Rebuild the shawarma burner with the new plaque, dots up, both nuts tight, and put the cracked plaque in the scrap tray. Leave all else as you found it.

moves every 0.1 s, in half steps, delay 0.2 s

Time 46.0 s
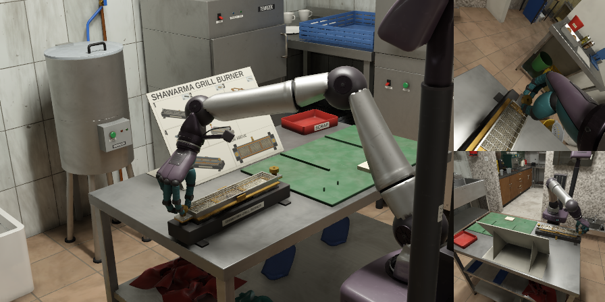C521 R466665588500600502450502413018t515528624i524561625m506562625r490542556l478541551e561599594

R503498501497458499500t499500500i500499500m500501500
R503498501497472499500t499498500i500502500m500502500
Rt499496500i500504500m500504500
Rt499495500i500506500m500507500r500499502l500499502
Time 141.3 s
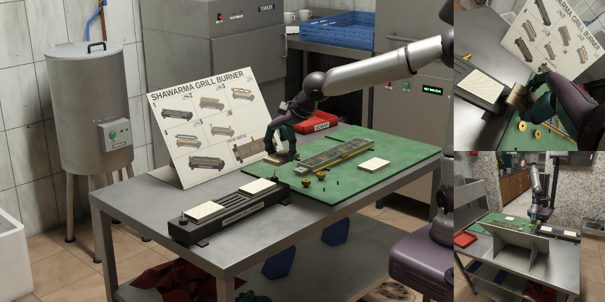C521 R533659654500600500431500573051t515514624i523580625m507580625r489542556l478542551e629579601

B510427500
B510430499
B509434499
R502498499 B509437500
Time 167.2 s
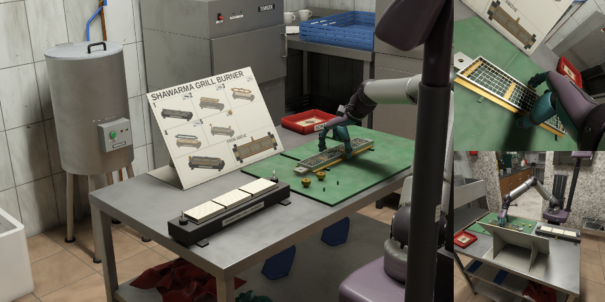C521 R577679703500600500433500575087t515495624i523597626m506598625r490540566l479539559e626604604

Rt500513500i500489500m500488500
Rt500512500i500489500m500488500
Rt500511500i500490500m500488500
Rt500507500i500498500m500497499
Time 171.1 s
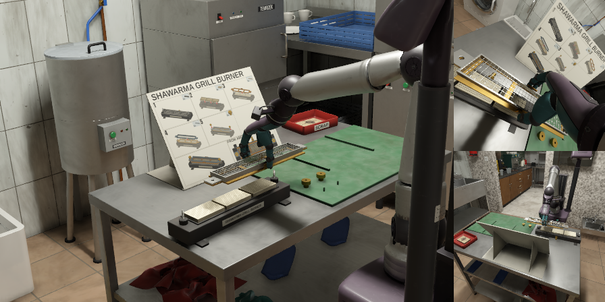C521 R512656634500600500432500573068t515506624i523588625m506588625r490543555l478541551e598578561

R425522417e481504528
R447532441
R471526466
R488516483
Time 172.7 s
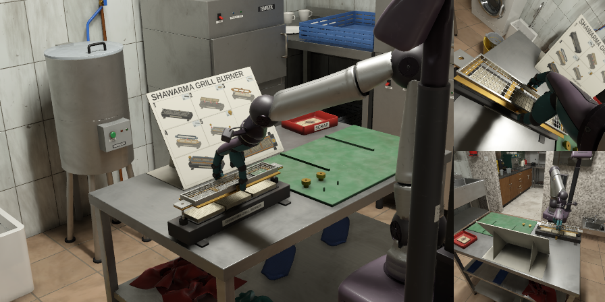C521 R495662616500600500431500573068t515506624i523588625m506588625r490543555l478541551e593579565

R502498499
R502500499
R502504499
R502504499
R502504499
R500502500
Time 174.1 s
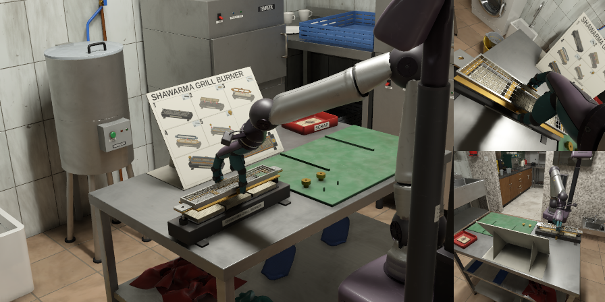C521 R495664616500600500431500573068t515506624i523588625m506588625r490543555l478541551e592579566

R503498503
R503502501
R503504501t501542491
R502508499
R503508501
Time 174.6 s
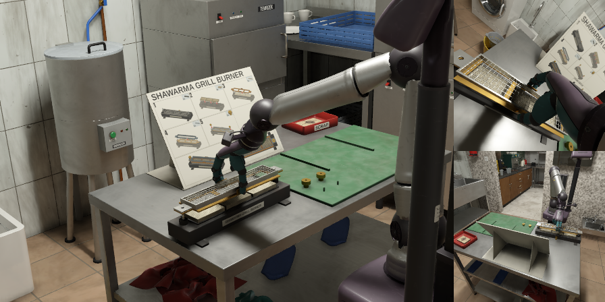C521 R495665616500600500431500573068t515506624i524588625m506588625r490543555l478541551e592579566

R503510501
R503510501
R504510499
R504510499
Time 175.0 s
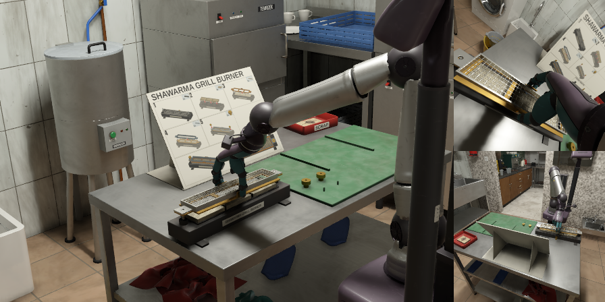C521 R495667616500600500431500573068t515506624i524588625m506588625r490543555l478541551e591579567

R504510499
R504508501
hold
R503500501
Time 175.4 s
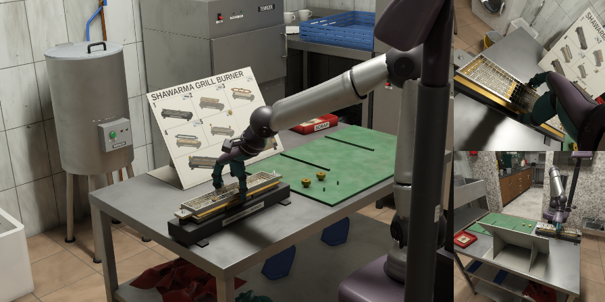C521 R495669616500600500431500573068t515506624i524588625m506588625r490543555l478541551e591579568

hold
hold
hold
R502494499
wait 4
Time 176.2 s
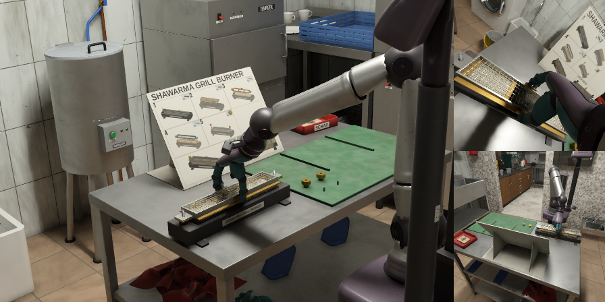C521 R495670616500600500431500573068t514506624i523588625m506588625r490543555l478541551e591579568

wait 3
R504498499t501530496i499485500m500485498
Rt500509500i500496500m500495500
Rt500499500i500501500m500501500
Rt500497500i500503500m500503500
Rt500494500i500505500m500505500
Rt500490500i500510500m500510500r500499502l500499501
Rt500494500i500506500m500506500r500498506l501498505
Rt500499500i500500499m500501500r500498504l500499504
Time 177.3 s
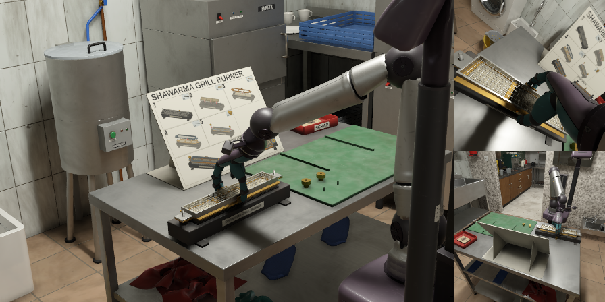C521 R495670616500600500431500573076t514501624i524592626m506592626r490543555l478541551e591579568

Ri500497500r500499506l501499506
Rt500502500r500499505
Rr500499505l501499504
Rr500500502
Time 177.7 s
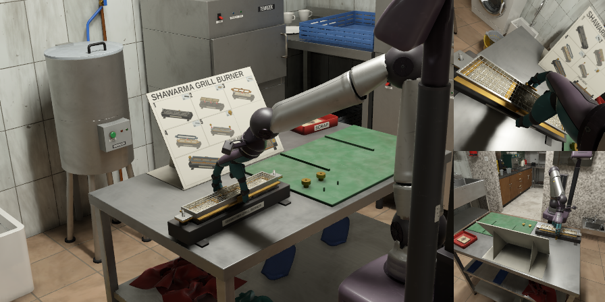C521 R495670616500600500431500573085t515496624i524596625m506597626r490541561l478540556e591579568

Rr500500501l500500501
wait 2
R503470501t500507500i500493500m500494500
R508440505500498500500t500511500i500488500m500489500
R528414519500496500500t500511500i500489500m500489500
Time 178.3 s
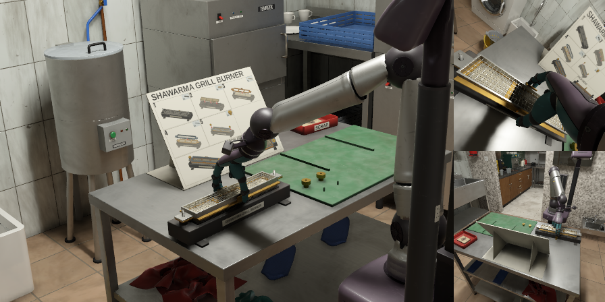C521 R495670616500600500431500573084t515498624i524596625m506597626r490540566l479539560e591579568

R553408536500494500500t500511500i500502500m500488500
R582426555500490500500t500510500m500488500
R602452569500486500500t500510500m500489500
R614476580500484500500t500507500
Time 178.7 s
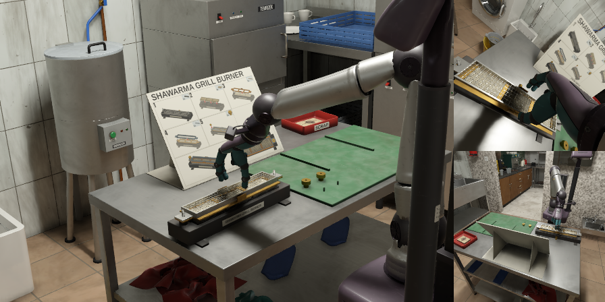C521 R498660619500600500430500572060t515510625i524586626m506584626r490540566l479539560e594578563

R618490585500484500500t500502500
R621494586500484500500t500499500
R621496586501484502500t501513497i500492500m500492497r500500499l500500499
R623498587501484502500t500502500i500496500m500500499r500500501l501500500
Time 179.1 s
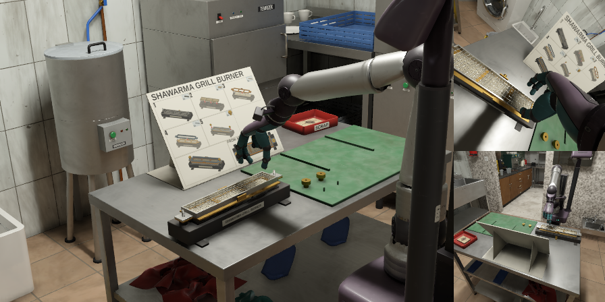C521 R514654630500600500425500567048t515520625i524591626m506573626r490540566l479539560e597577554

R623498587503484501500i500489500m500502500
R623500587500484500500i500489500r500500501e537508548
R622502585500484500500i500489500e546510558
R620512584500484500500t501510498i500497499m500495499r500500499l500500499e556516567
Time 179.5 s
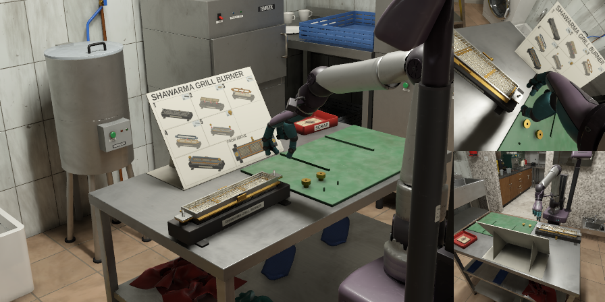C521 R532654643500600500420500560040t515523624i524584626m506571625r490540566l479539560e599577556

R616528579500486500500t501500500i500497500m500500501l499500500e560520572
R596558565502488499500t500498500i500498500m500501500
R573584550502490499500
R544592529m500501500l501500500
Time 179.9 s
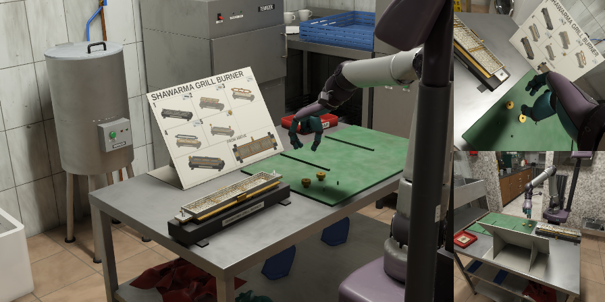C521 R551655656500600500415500553031t515526624i524575625m506570625r490540566l479539559e607579566

R524584515t500499500
R510556503
hold
hold
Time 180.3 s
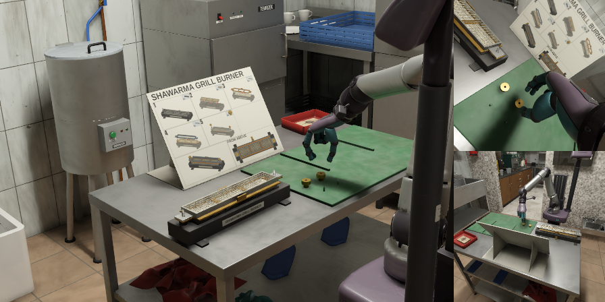C521 R560668663500600500413500550036t515522624i524573625m506572625r490540566l479539560e614583575

hold
hold
hold
hold
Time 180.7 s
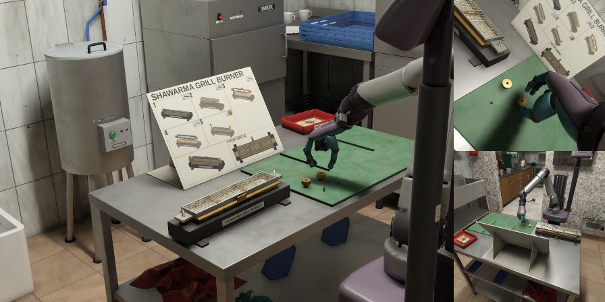C521 R560672663500600501413500550036t515521624i524573625m506572625r490540566l479539560e615584577

hold
hold
R499500498
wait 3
R498516501
R498532505
R498544505
R499544503
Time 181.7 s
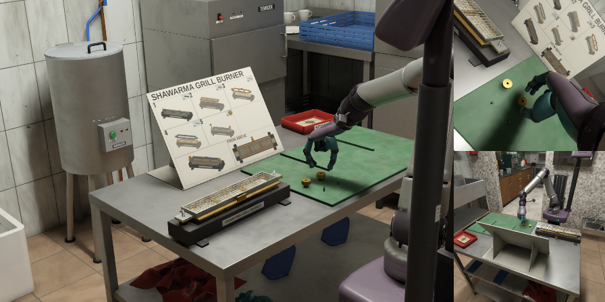C521 R560673663500600500413500550036t515521624i524573625m506572625r490540566l479539560e615584577

R500532500
R501516497500500500500
R501506497
Rt500505500i500495500m500495500
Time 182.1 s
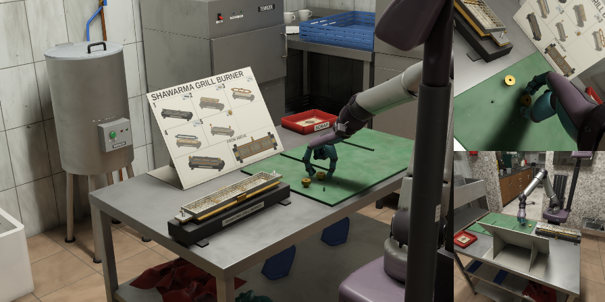C521 R560679664500600500413500549036t515521624i524573625m506572625r490540566l479539560e616586581

hold
Ri500495500m500495500
Rt500504500i500495500m500495500
Rt500504500i500495500m500495500
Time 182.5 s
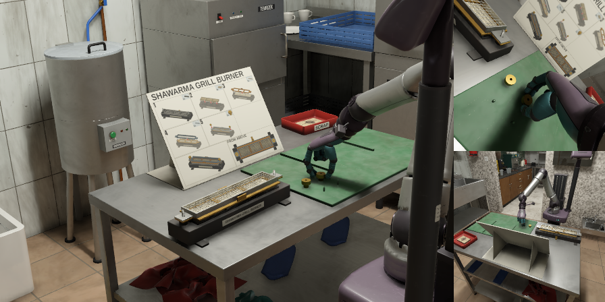C521 R560680664500600500413500549028t515525624i524568625m506568625r490540566l479539560e617586582

Rt500504500i500495500m500495500
Rt500499500i500495500m500499500
Rt500501500i500499500m500499500
Rt500507498i499498499m500496498l500500499
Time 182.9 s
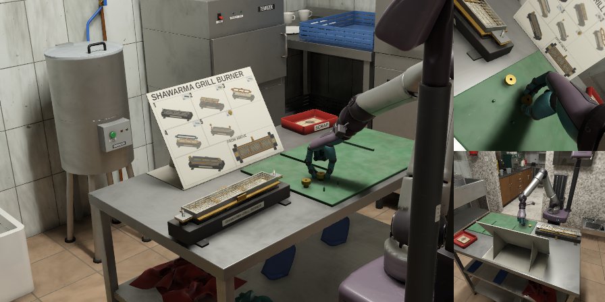C521 R560680664500600500413500549021t515528625i524563626m506564626r490540566l479539560e617586582

Rt501514496i499496498m500494497r500500497l500500498
Rt501516496i499494498m500493497l501500497
Ri499493498r500500497
Rm499492497r500500497l501501497
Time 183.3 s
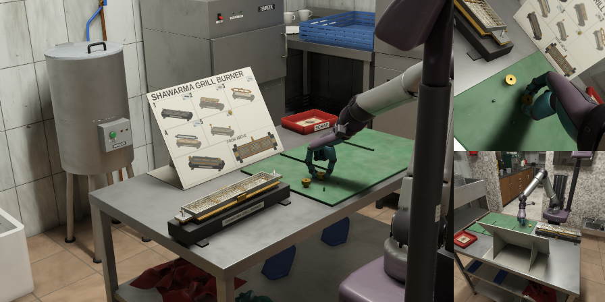C521 R560680664500600500413500549019t515529624i524563625m507563625r490540564l479539558e617586582

hold
Rr500500497l500500498
Rr500501497l500500498
hold
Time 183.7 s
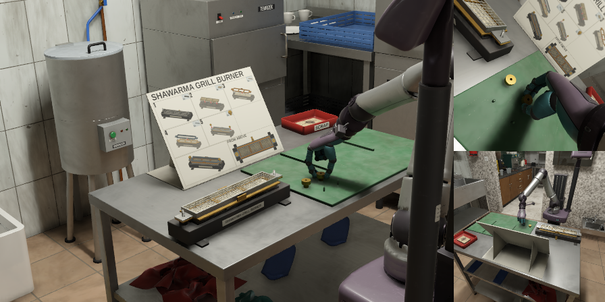C521 R560680664500600500413500549019t515529624i524562625m506563625r490540561l479540555e617586582

R500494500
R500468500m500493497r500501498l500501498
R499438498
R496402495500494500500
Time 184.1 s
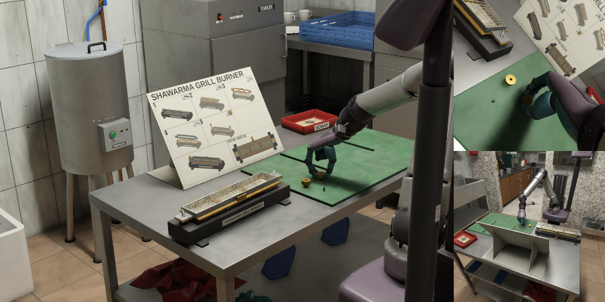C521 R560679664500600500413500549018t515529624i524562625m506563625r490541558l479540553e617586582

R490382491500484500500r499501499l500501499
R472382482500462500500
R456400473500440500500
R443428465500424500500
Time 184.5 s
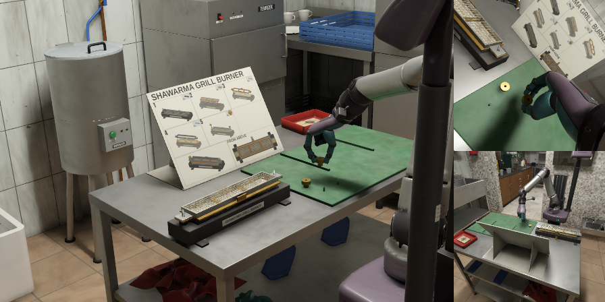C521 R559665663500600500411500546018t515529624i524562625m506563625r490542556l478541551e614584577

R438454463498414501500
R434476460498410501500
R433488461498410501500
R433496461500410500500
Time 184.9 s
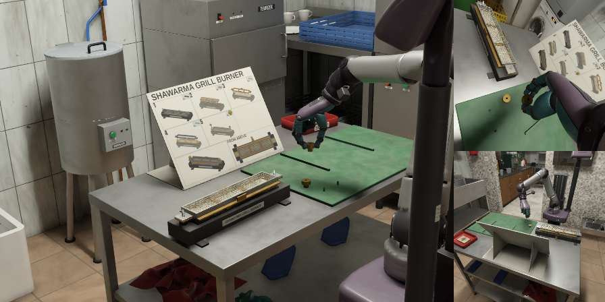C521 R550654658500600500400500509018t515529624i524562625m506563625r490542556l478541551e615585580

R433498461500410500500
R434500460500410500500
R434502460500410500500
R434508460500410500500
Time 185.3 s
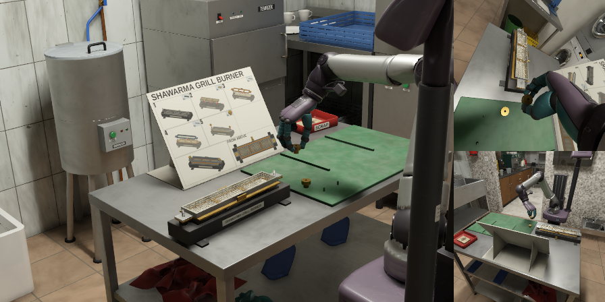C521 R540654653500600500408500461018t515529624i524562625m506563625r490542556l478541551e614591593

R435516462500412500500
R443530467498424501500
R456538473497442499500
R472532482499464498500
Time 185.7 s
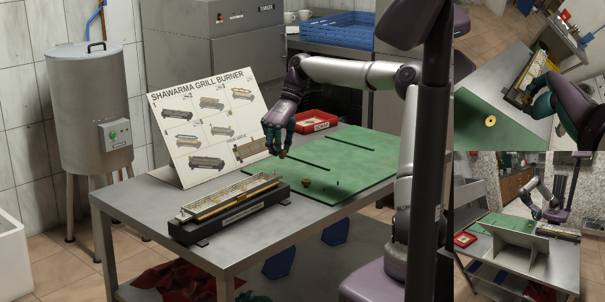C521 R530655647500600501436500423018t515529624i524562625m506563625r490542556l478541551e607599606

R488520490500480500500
R496508495
hold
R499498498500500500500
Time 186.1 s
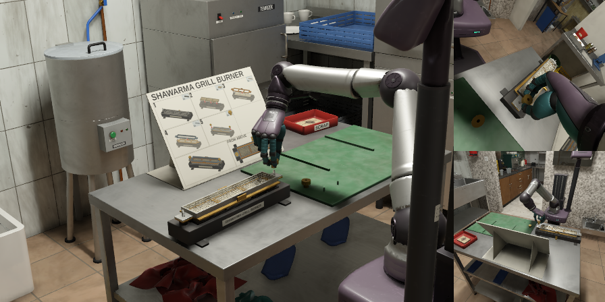C521 R525660644500600500454500411018t515529624i524562625m506563625r490542556l478541551e600605612

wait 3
R504500499
R506500498
R506504498
R503506497
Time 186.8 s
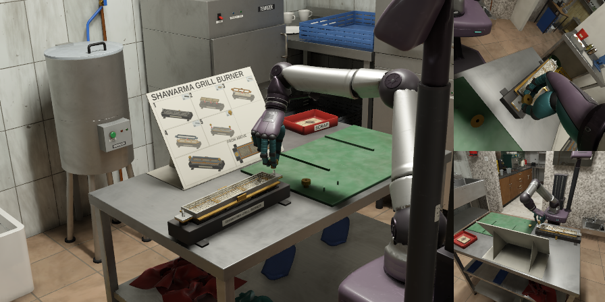C521 R525660644500600500454500411018t515529624i524562625m506563625r490542556l478541551e600605612

R501510497
R501512497
R502514499
R502514499
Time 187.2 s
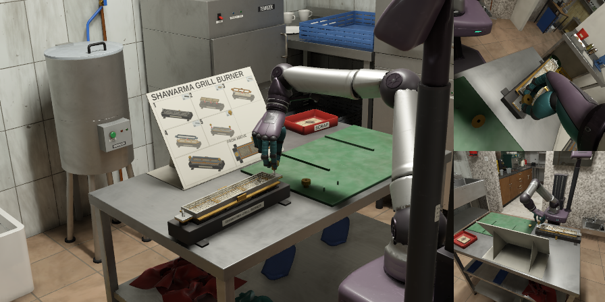C521 R525661644500600500454500411018t515529624i524562625m506563625r490542556l478541551e600605612

R502512499
R501512497
R501510497
Rm500494498r500501500
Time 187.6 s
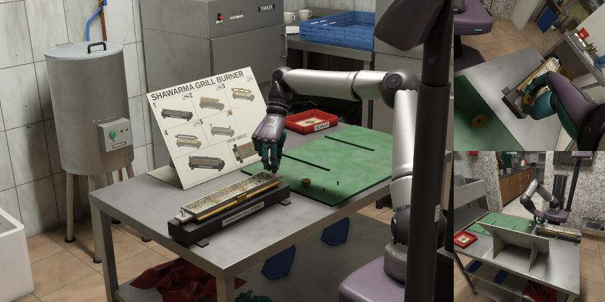C521 R525664644500600500454500411018t515529624i524562625m506563625r490542556l478541551e600605613

hold
hold
hold
R502500499500524500500e520492491
R502500499500566500500
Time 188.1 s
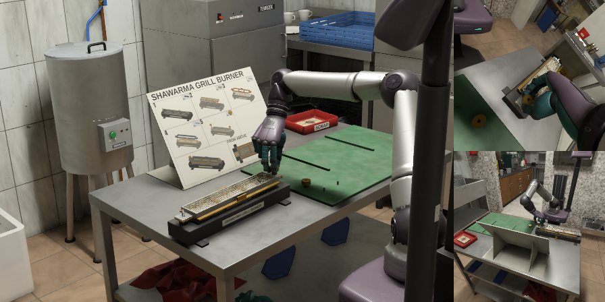C521 R525665644500600500454500411019t515529624i524562625m506563625r490543556l478541551e601606613

R501498497500608500500
R501498497500634500500
R502500499500646500500
R502500499501652502500t504514496
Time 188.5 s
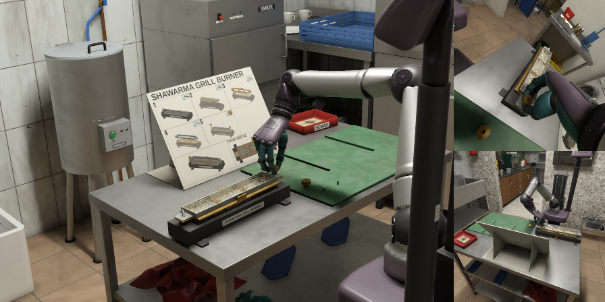C521 R525665644501600500427500432018t514529624i524562625m506563625r490543556l478541551e605602609

R502500499503652501500
R502500499503654501500
R503500501503644501500
R504500501503626501500
